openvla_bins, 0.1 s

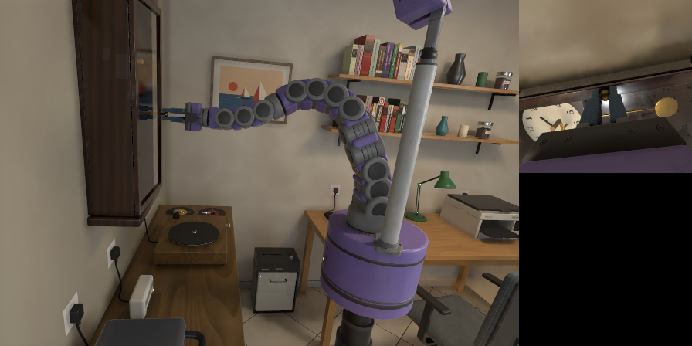R -332 -210 1080, -100 -9 2, -8 96 27, 18. Base. Camera 790, 8 -96 -27

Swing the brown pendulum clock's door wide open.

140 129 127 128 132 130 37 128 128 128
